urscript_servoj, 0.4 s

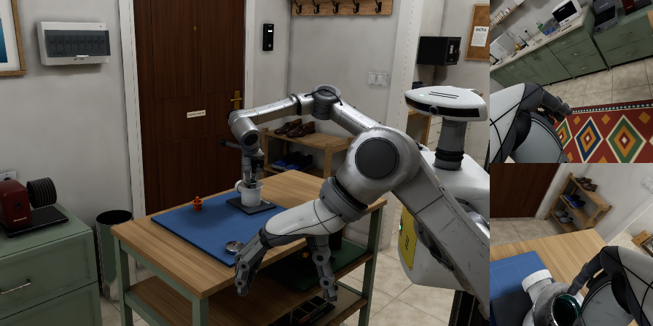R joints 104 63 -103 85 -93 105 -47, 611 -362 974, 0 0 -100, -14 -99 0, 27, tips 14 20 134, 18 80 135, 7 47 76, -10 44 68. L joints -22 88 68 119 99 -97 24, 382 552 1156, 0 0 -100, -100 0 0, 104, tips 9 10 133, 25 -112 135, 7 -113 135, -11 -113 131. Torso joints 607. Camera 341 1088 1511, 19 -93 -30, -98 -20 2
servoj([1.8222, 1.1069, -1.7957, 1.4751, -1.6184, 1.8245, -0.8211]) # right
rq_move(188) # right
set_thumb([0.014, 0.020, 0.134]) # right
set_index([0.018, 0.080, 0.135]) # right
set_middle([0.007, 0.047, 0.076]) # right
set_ring([-0.010, 0.044, 0.068]) # right
servoj([-0.3784, 1.5367, 1.1829, 2.0842, 1.7200, -1.6976, 0.4273]) # left
rq_move(0) # left
set_thumb([0.009, 0.010, 0.133]) # left
set_index([0.025, -0.112, 0.135]) # left
set_middle([0.007, -0.113, 0.135]) # left
set_ring([-0.011, -0.113, 0.131]) # left
set_torso([0.607])

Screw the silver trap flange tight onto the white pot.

servoj([1.8589, 1.0659, -1.8874, 1.4001, -1.5110, 1.8384, -0.7207]) # right
rq_move(226) # right
set_thumb([0.015, 0.043, 0.129]) # right
set_index([0.019, 0.060, 0.131]) # right
set_middle([0.007, 0.047, 0.072]) # right
set_ring([-0.010, 0.045, 0.063]) # right
servoj([-0.3768, 1.5386, 1.1878, 2.0807, 1.7238, -1.7025, 0.4271]) # left
set_torso([0.606])
